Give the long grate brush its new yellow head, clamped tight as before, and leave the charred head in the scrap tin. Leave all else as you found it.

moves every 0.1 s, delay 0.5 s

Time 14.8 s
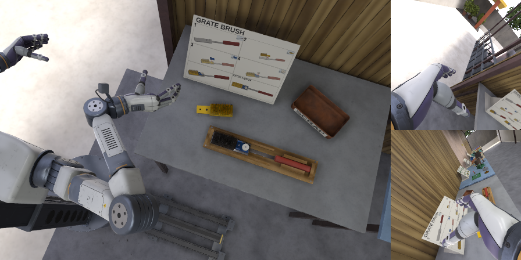C576 R479730347543531585590497456096t515488623i521606624m504606625r487607622l472604602e468703245 L368760392592535515526473407096t515512623i521394624m504394625r487393622l472396602e270789380

hold
R500498500 L500498500
R500494500e500494500 L500494500e500494500
R500488500e500487500 L500488500e500488500
R500482500e500481500 L500482500e499482499
R500477500e500479500 L500477500e501478501
R500472500e499477498 L500472500e503474503
R500475500e499478499 L500475500e502476502
R500478500e499478499 L500478500e501478500
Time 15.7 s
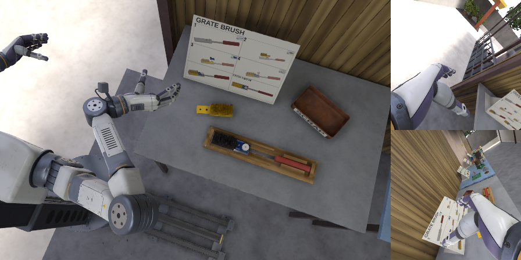C576 R479729347543531585590497456096t515488623i521606624m504606625r487607622l472604602e467702245 L368758392592535515526473407096t515512623i521394624m504394625r487393622l472396602e270789380

R500479500e500479500 L500479500e500479500
R500478500e500478500 L500478500e500478500
R500480500e501479500 L500480500e499479499
R500479500e500478500 L500479500e500479499
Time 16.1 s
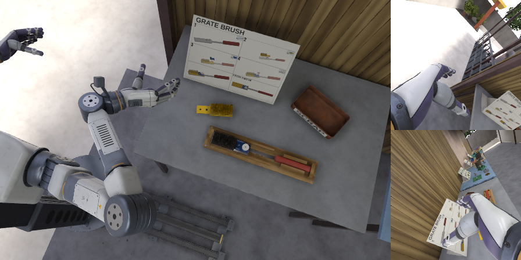C576 R479718347543531585590497456096t515488623i521606624m504606625r487607622l472604602e467693245 L368748392592535515526473407096t515512623i521394624m504394625r487393622l472396602e270780380

R500478500e500478500 L500478500e500479500
R500477500e500478500 L500478500e500478500
R500478500e500478500 L500478500e500478500
R500479500e500479500 L500479500e499479500
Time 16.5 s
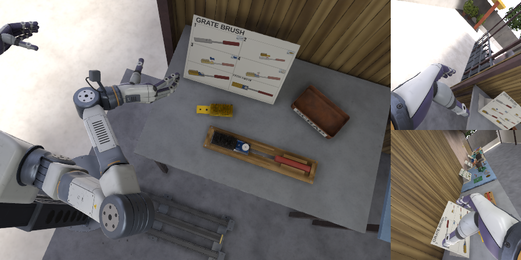C576 R479710347543531585590497456096t515488623i521606624m504606625r487607622l472604602e467685244 L368739392592535515526473407096t515512623i521394624m504394625r487393622l472396602e271771381

R500479500e500479500 L500479500e500479500
R500479500e500479500 L500479500e500479500
R500479500e500479500 L500479500e500479500
R500480500e501479500 L500480500e499479499
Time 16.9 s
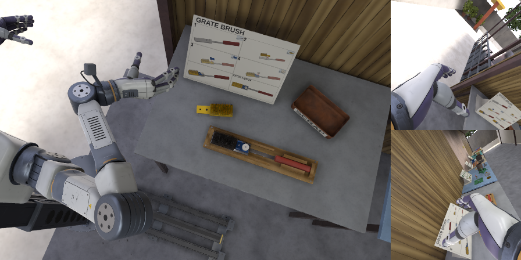C576 R479701347543531585590497456096t515488623i521606624m504606625r487607622l472604602e467675244 L368730392592535515526473407096t515512623i521394624m504394625r487393622l472396602e271762380

R500482500e501479501 L500482500e498480498
R500487500e502481502 L500486500e497484497
R500492500e501488502 L500492500e498490497
hold
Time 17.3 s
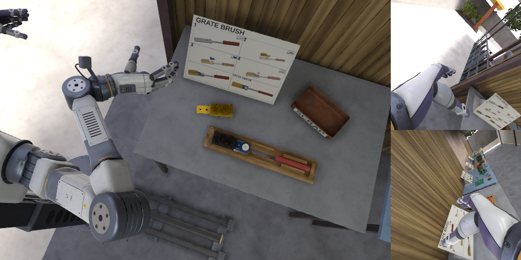C576 R479692347543531585590497456096t515488623i521606624m504606625r487607622l472604602e467667244 L368722392592535515526473407096t515512623i521394624m504394625r487393622l472396602e271753380

hold
hold
hold
hold
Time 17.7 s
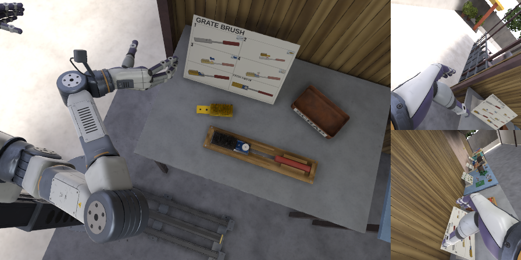C576 R479685347543531585590497456096t515488623i521606624m504606625r487607622l472604602e467658245 L368715392592535515526473407096t515512623i521394624m504394625r487393622l472396602e270745380

B500498500
B500493498
B500485497
B500476495
B500468493
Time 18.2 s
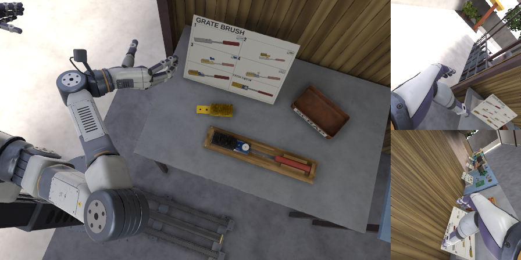C576 R479685347543531585590497456096t515488623i521606624m504606625r487607622l472604602e468657245 L368715392592535515526473407096t515512623i521394624m504394625r487393622l472396602e270744379

B500461491
B500453490
B500447489
B501442488
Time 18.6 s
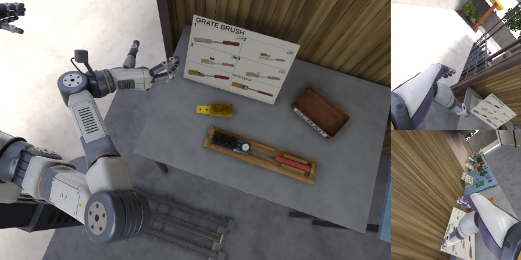C576 R481685346543531585590496456096t515488623i521606624m504606625r487607622l472604602e470657243 L370715391593535515525472407096t515512623i521394624m504394625r487393622l472396602e273744379

B502437486
B503433485
B503429485
B504429485
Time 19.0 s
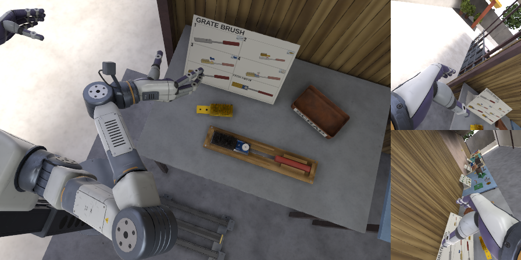C576 R498685337545531584588497454096t515488623i521606624m504606625r487607622l472604602e484657235 L388715385593535512523472407096t515512623i521394624m504394625r487393622l472396602e290744375

B505427484
B506427484
B507428485
B507429485
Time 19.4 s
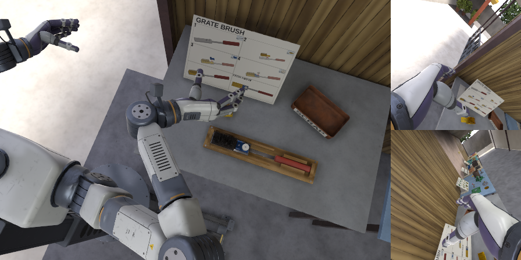C576 R525685323548531582587497450096t515488623i521606624m504606625r487607622l472604602e508657222 L418715376593535509519472406096t515512623i521394624m504394625r487393622l472396602e319744370

B508432485
B509436486
B508441487
B507446488
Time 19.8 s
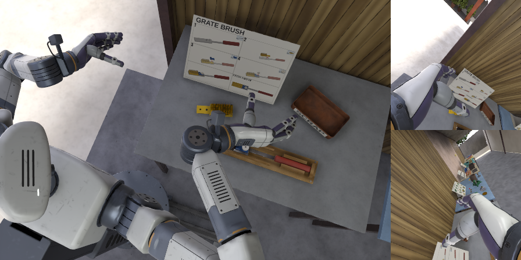C576 R557685306552531580584497446096t515488623i521606624m504606625r487607622l472604602e535657206 L452715364594535504515473405096t515512623i521394624m504394625r487393622l472396602e353744363

B508452489
B508458491
B506465492
B504473494
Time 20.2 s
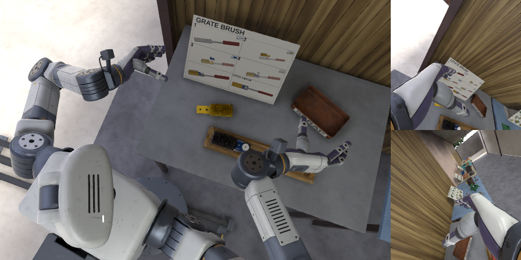C576 R588685290555531577582497443096t515488623i521606624m504606625r487607622l472604602e560657192 L485715352594535500511473404096t515512623i521394624m504394625r487393622l472396602e386744356

B504481496
B503489498
hold
hold
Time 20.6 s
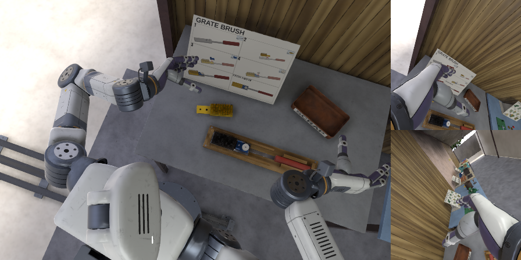C576 R609685279558531575580497440096t515488623i521606624m504606625r487607622l472604602e579657181 L509715344594535497508473404096t515512623i521394624m504394625r487393622l472396602e410744350

hold
hold
hold
hold
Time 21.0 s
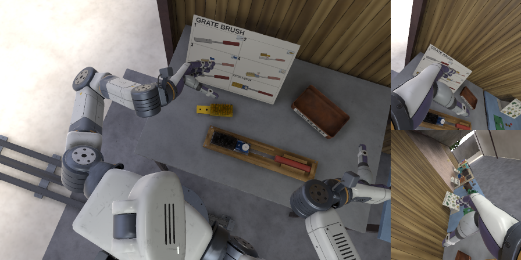C576 R618685274559531575579497439096t515488623i521606624m504606625r487607622l472604602e586657177 L519715340593535496506473404096t515512623i521394624m504394625r487393622l472396602e420744348

hold
hold
hold
hold
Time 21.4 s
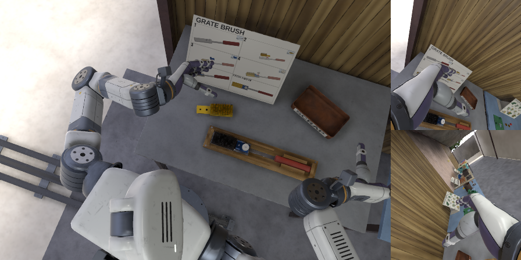C576 R617685274559531575579497439096t515488623i521606624m504606625r487607622l472604602e586657177 L518715341594535496506473404096t515512623i521394624m504394625r487393622l472396602e419744348

hold
Ri499500500m500496500
Ri497500500m500476497r500484501l500495502
Ri496500500m501450480r500456492l502471507
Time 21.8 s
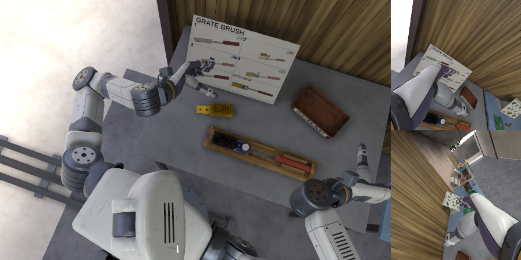C576 R618685274559531575579497439096t515488623i521606624m504606625r487607622l472604602e586657177 L518715341594535496506473404096t515512623i521394624m504394625r487393622l472396602e420744348

Ri495500500m502446456r502439465l506443491
Rm502467457r503454448l507443463
Rm501489475l504469455
Rl500493469
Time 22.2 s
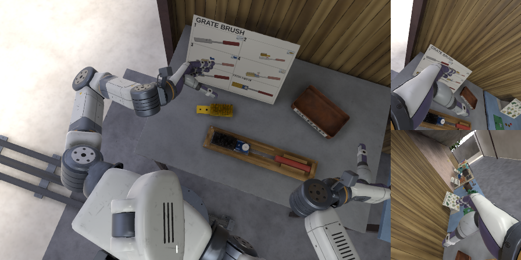C576 R618685274559531575579497439096t515488623i521606624m504605625r487607622l472604602e586657177 L518715341594535496506473404096t515512623i521394624m504394625r487393622l472396602e420744348

Rm500499495l500500490
Rr500501496l501501495
Rr500501496
Rr500500498l501500498
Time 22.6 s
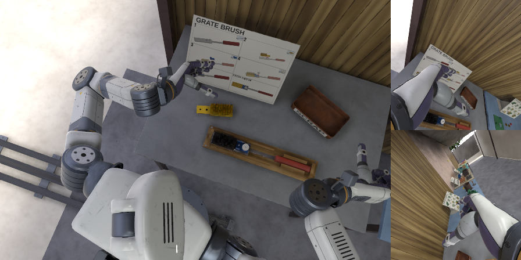C576 R618685274559531575579497439073t515488623i515605624m506546585r489542588l478545592e586657177 L518715341594535496506473404096t515512623i521394624m504394625r487393622l472396602e420744348

Rr500500499
hold
R500501501
R501504503501499502500l500501500
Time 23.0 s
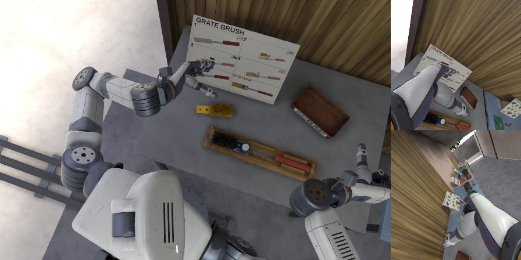C576 R618685274559531575579497439072t515488623i515605624m506544575r490539569l479538562e586657177 L518715341594535496506473404096t515512623i521394624m504394625r487393622l472396602e420744348

R501511506503498505500
R501520509506497510500e509511502
R501528512508496514500e512514502
R501536515511496518500e516520503
R498544518513495522500e519526503
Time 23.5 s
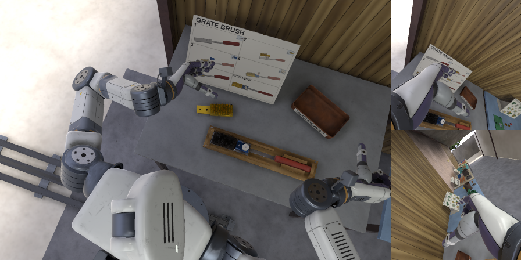C576 R618685274559531575579497439072t515488623i515605624m506543574r490540566l479539559e586657177 L518715341594535496506473404096t515512623i521394624m504394625r487393622l472396602e420744348

R495552520515496527500e521532503
R491556521517497531500e521538503
R486561520519499535500e520544502
R480565520520501539500e519550501
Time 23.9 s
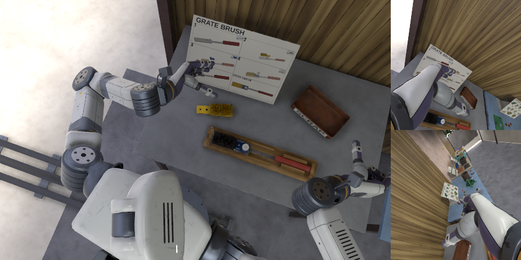C576 R618694279550533580581514443072t515488623i515605624m506543574r490540566l479539559e590661178 L518715341594535496506473404096t515512623i521394624m504394625r487393622l472396602e420744348

R473567518520503544500e515554498
R467568516521506548500e510557496
R462565514520510551500e506555496 L500500500
R457563512519513554500e504530502
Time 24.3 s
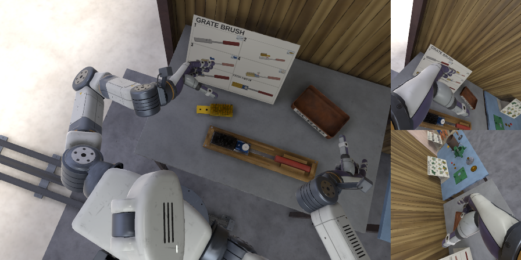C576 R615716287534530589569557455072t515488623i515605624m506543574r490540566l479539559e598674179 L518715341594535496506473404096t515512623i521394624m504394625r487393622l472396602e420744348

R454558509518516557500e505501509
R451551506516517558500e507494517
R465482534529500535500e507498514
R472481520524500533500e500511498
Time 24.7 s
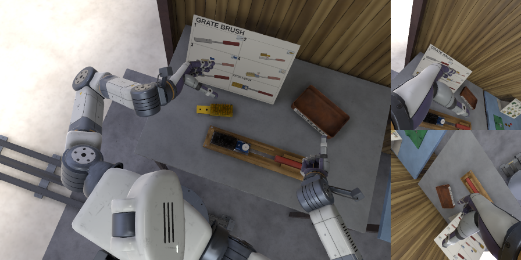C576 R603742294524520595517595475072t515488623i515605624m506543574r490540566l479539559e604695179 L518715341594535496506473404096t515512623i521394624m504394625r487393622l472396602e420744348

R445565483504526575500e478591475
R439590471497531588500e439645450 Le500500500
R429573482503533594500e416658451
R418552493511530594500
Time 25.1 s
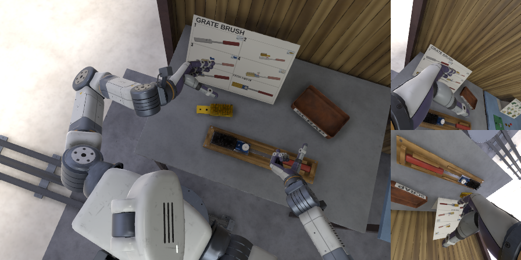C576 R585763298532517593442581505072t515488623i515606624m506543574r490540566l479539559e606701182 L518715341594535496506473404096t515512623i521394624m504394625r487393622l472396602e420744348

R429537498513529584500
R453519496512527569500
R476510491510523550500
R488508488509520540500
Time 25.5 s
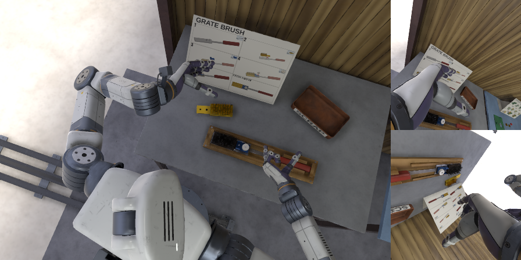C576 R580770296542523588413537532072t515488623i515605624m506543574r490540566l479539559e602717174 L518714341594535496506472404096t515512623i521394624m504394625r487393622l472396602e421745349

R492508487508518535500e456508489
R493507488508516530500
R493505490507515525500
R495504491506513521500e470502495
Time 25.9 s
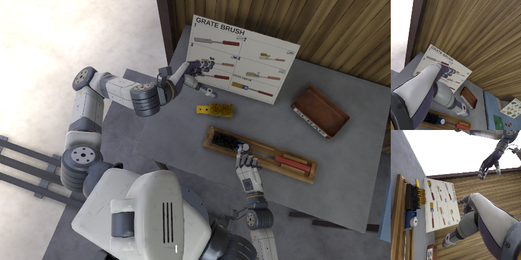C576 R556784293533551579443444560072t515488623i515605624m506543574r490540566l479539559e566758161 L518715341594535496506472404096t515512623i521394624m504394625r487393622l472396602e420744348

R497503493504510516500
R498503494503507511500
R499502496502504506500
hold
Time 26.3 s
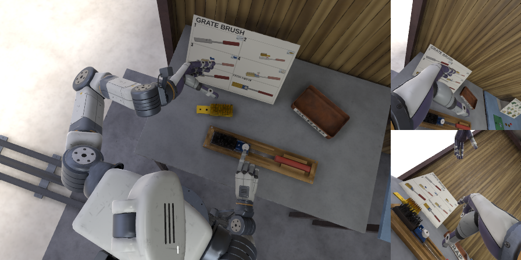C576 R552788288527556578491421560072t515488623i515605624m506543574r490540566l479539559e548762156 L519715341594535496506473404096t515512623i521394624m504394625r487393622l472396602e420744348

hold
R500499500500500500500
hold
R500500500 L500500500
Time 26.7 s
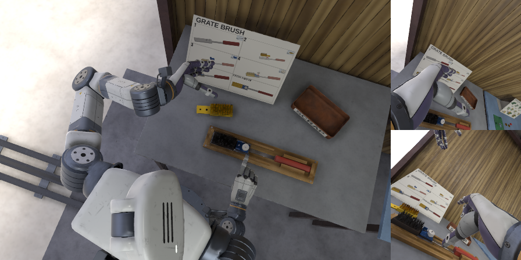C576 R551789285525557578516418555072t515488623i515605624m506543574r490540566l479539559e538762154 L518715341594535496506473404096t515512623i521394624m504394625r487393622l472396602e420744348

hold
hold
hold
hold
hold
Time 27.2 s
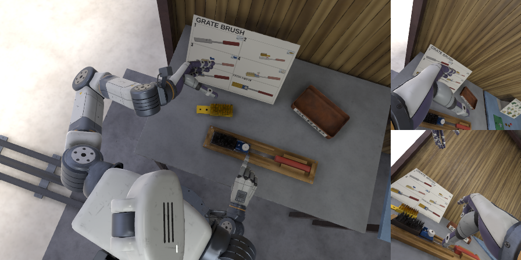C576 R551789285525557578517418555072t515488623i515605624m506543574r490540566l479539559e538762154 L518715341594535496506473404096t515512623i521394624m504394625r487393622l472396602e420744348

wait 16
Re506500500
Re517498501
Re526497503
Re531496504
R501501502499502503500t500509502i500485502e524499506
R503502506496506509500t500511502i500482502e498507507
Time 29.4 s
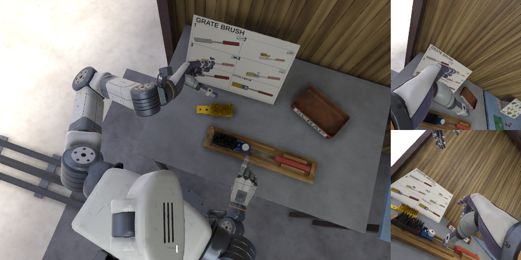C576 R551789285525557578517418555072t515488623i515605624m506543574r490540566l479539559e538762154 L518715341594535496506473404096t515512623i521394624m504394625r487393622l472396602e420744348

R504503511494511515500t500513501i500485501e470517508
R504503514492515519500t500510500i500489500e461524514
R504504516491517521500t500509500i500489500e473526523
R505506517490518522500t500509500i500489500e483529532
